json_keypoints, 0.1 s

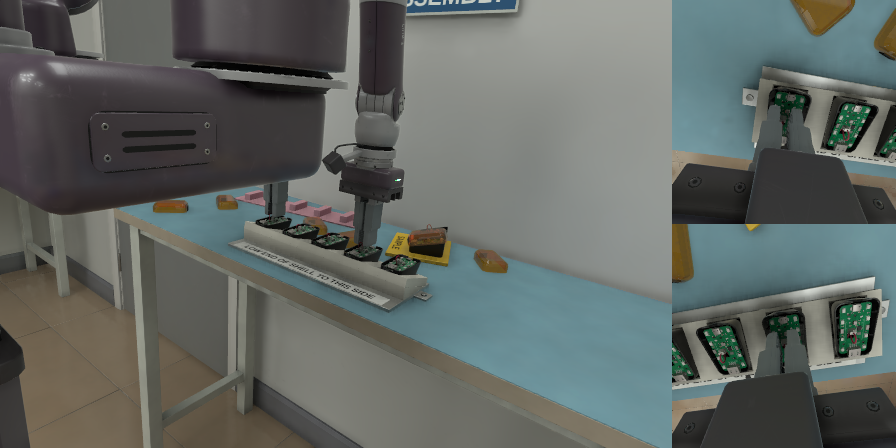R 417 -72 66, -1 0 -100, 0 -100 0, 8. L 417 145 65, 1 0 -100, -1 -100 0, 10. Base. Camera -181 -448 302, 77 57 -30, 61 -79 8
{"right": {"points": [417.3, -72.2, 186.0, 416.5, -58.3, 65.9, 416.6, -86.4, 66.0]}, "left": {"points": [415.5, 145.0, 185.2, 416.7, 129.7, 65.2, 417.0, 159.7, 65.1]}, "base": [0.0, 0.0, 0.000]}

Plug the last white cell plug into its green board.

{"right": {"points": [416.9, -72.2, 186.0, 416.1, -62.4, 66.0, 416.2, -82.4, 66.0]}, "left": {"points": [415.1, 144.9, 184.8, 416.4, 134.6, 64.8, 416.5, 154.6, 64.7]}, "base": [-0.1, 0.0, 0.000]}
